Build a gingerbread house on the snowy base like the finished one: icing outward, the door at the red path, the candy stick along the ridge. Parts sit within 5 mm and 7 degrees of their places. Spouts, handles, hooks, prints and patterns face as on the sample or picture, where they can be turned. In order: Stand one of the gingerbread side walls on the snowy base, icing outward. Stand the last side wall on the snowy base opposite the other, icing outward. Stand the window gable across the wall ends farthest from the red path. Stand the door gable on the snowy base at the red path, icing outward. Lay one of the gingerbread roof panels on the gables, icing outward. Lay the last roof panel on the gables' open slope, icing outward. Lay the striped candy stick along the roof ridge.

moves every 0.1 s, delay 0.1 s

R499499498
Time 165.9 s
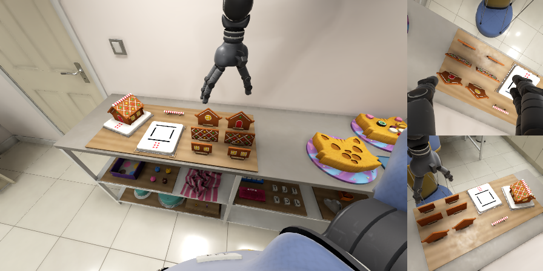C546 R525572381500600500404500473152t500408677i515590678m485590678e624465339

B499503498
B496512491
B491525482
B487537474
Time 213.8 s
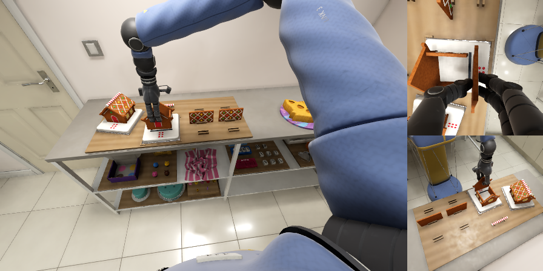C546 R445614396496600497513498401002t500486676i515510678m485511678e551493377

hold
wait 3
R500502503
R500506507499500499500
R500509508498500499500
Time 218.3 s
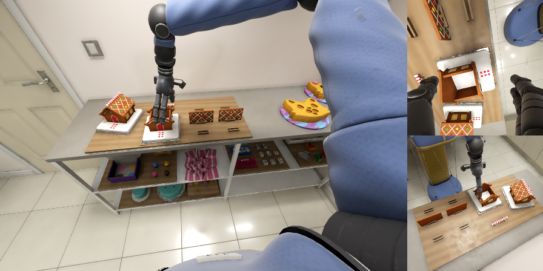C546 R459606402481598501477497403152t500409677i515589678m485591678e578496377

R520505501503517508500
R520506502503517508500
R521507502504517508500e541515494
R520506501505516508500e537514493
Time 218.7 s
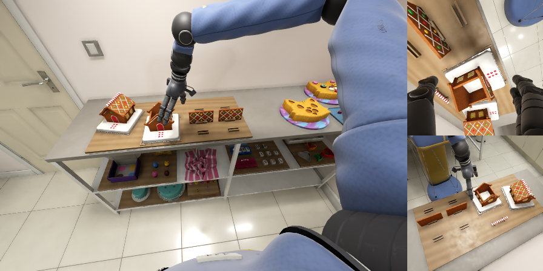C546 R466609404473596510456497410152t500408677i515590678m485591678e592501376

R520506501505517507500
R519506501505516507500
R519507501506516506500
R520508501507517506500
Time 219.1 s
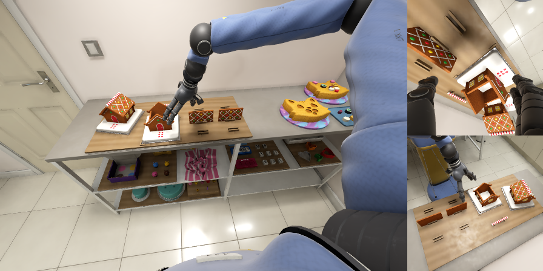C546 R474612405467591525436498423152t500408677i515590678m485591678e605506374

R519507502507517505500
R518507502507517505500e512509497
R517507501508517505500e508505498
R518509501508517504500
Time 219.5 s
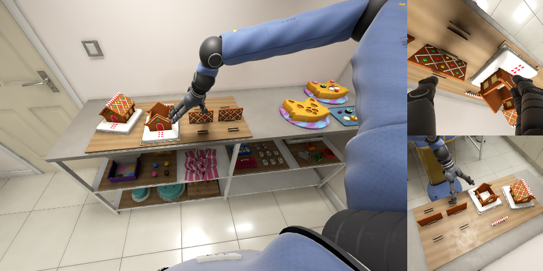C546 R483615407468585542419498442152t500408677i515590678m485591678e613510372

R518509502508517503500
R517509502509517503500
R516509502509517502500
R516510503508517501500e474499510
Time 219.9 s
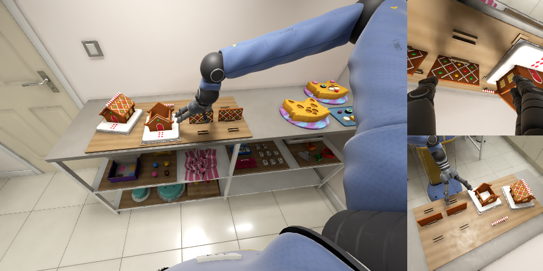C546 R491620409477577560406499466152t500408677i515590678m485591678e610512374

R516511504508517501500e467497511
R513510505507514500500
R509508506505508499500
R505506505503504499500
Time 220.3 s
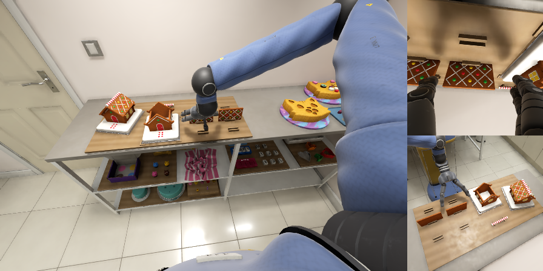C546 R497623412488571570401500484152t500408677i515590678m485591678e601511377

R502503503
R500501500
hold
hold
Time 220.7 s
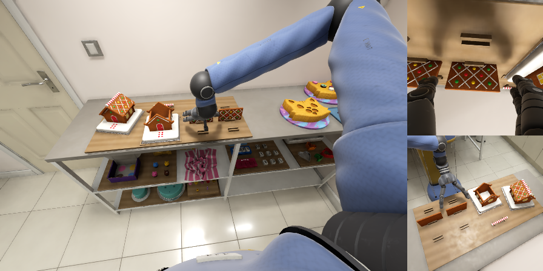C546 R498625413490570571401500486152t500408677i515590678m485591678e598512378

hold
hold
R500502503
R500506508499500500500
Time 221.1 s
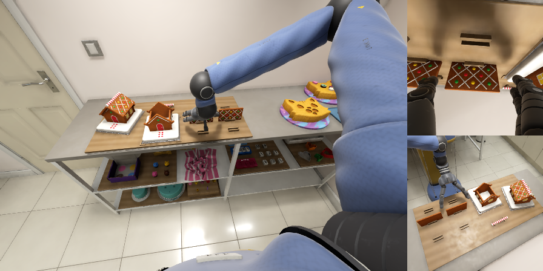C546 R498626414490570571401500486152t500408677i515590678m485591678e598512378

R499513514
R497518518
R497518519500500500500e507517502
R497515516
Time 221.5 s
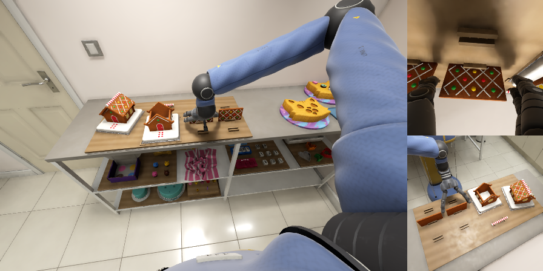C546 R498633421490571570401501486152t500408677i515590678m485591678e600519379

R497510511
R498507506
hold
R500500500
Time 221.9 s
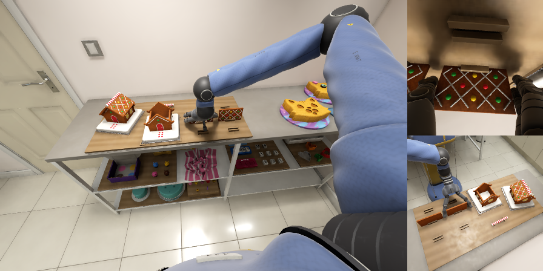C546 R497637425490570570401500486152t500408677i515590678m485591678e600522380

hold
R499499498
hold
Rt500505500i500495500m500495500
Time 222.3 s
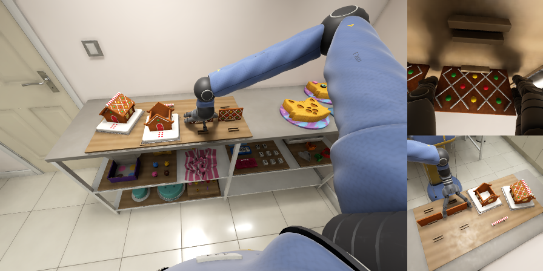C546 R497637425490570570401500486152t500408677i515590678m485591678e600522380

hold
Ri500496500m500496500
Rt500503500i500496500m500496500
Rt500503500i500496500m500496500
Rt500503500i500496500m500496500
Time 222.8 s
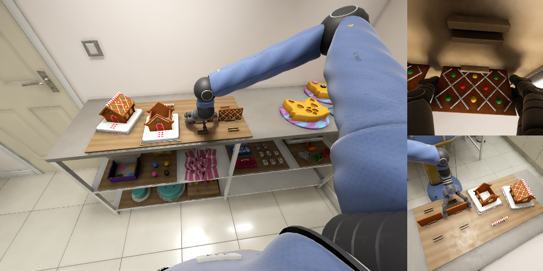C546 R497637425490570570401500486144t500415677i515581679m485582678e600522380

Rt500498500i500496500m500502500
Ri500496500
Ri500496500
Rt500504501i500501500m500497501
Rt500509502i500499501m500494501
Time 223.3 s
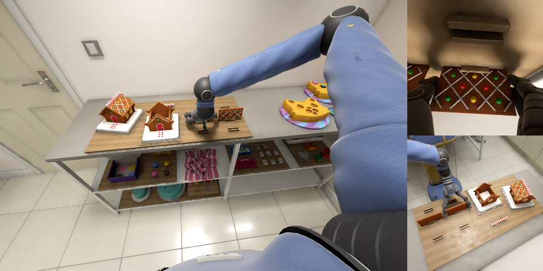C546 R497637425490570570401500486146t500413677i515578678m485584679e600522380

Rt500511502i500496501m500492501
Ri500493501m500494501
R499498499i500492501m500495501
hold
Rm500496501
hold
R499496498
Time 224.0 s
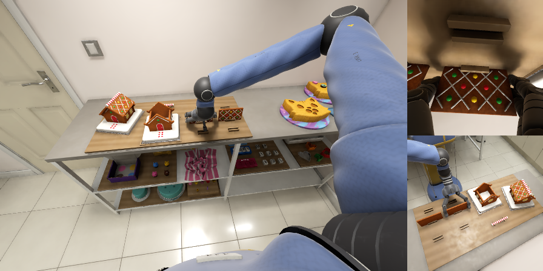C546 R497637425490570570401500486137t500419678i515577678m485579679e600522380

R499488498
R499479498499499500500
R497471498498497500500t500507501i500491501m500495501
R495470498496493499500e521486489
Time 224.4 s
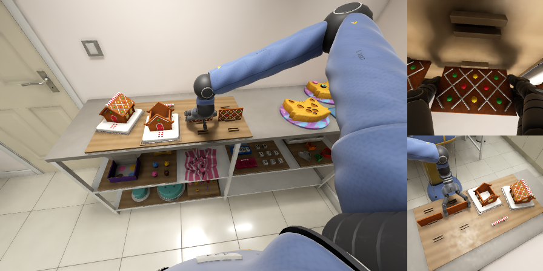C546 R497631425489571570401500485136t500419678i515577678m485579679e603518378

R492474499494488498500e527490487
R489481498492485498500e529496487
R487484497491483498500e524500489
R485486497491483497500e517499492
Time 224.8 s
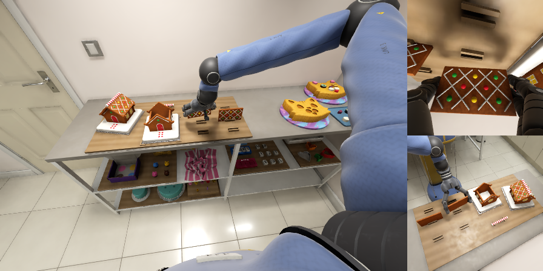C546 R494623424482576562404501471134t500420677i515576678m485577679e610514374

R484487497491482496500e510498495
R483488496492482496500e504497497
R482489496492483496500e498496500
R483490496492484495500e492495502
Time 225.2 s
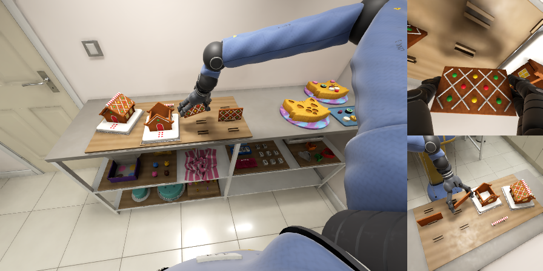C546 R487618422472585544417501445134t500420677i515576678m485577679e613511372

R482490496493483494500e487494504
R482491496493483494500e482493505
R482491496493483494500e478491506
R481492496494484493500
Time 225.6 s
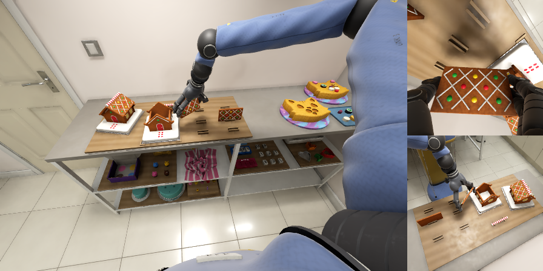C546 R480615421470591529431501428134t500420677i515576678m485577679e608508373

R480492496495484492500
R480493495495483492500
R481494495495483492500
R481494495496483492500
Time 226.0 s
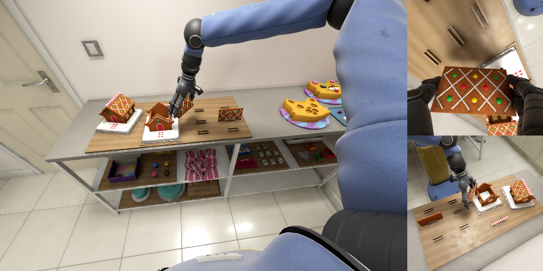C546 R472613419476596513454500411134t500420677i515576678m485577679e591502377

R480494495497484491500
R479494495498484491500e454485503
R478495495498483491500e451485501
R480496495499484491500
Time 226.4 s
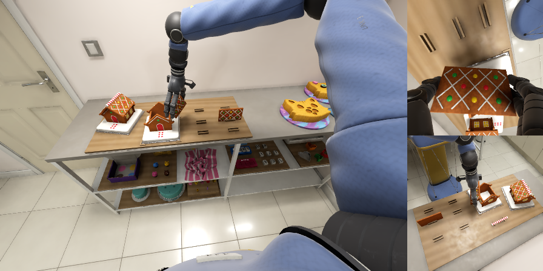C546 R465611417485599505474500404134t500420677i515576678m485577679e578498378

R480497494499484490500
R480497494500484490500
R479500494500484491500
R480502494501485492500
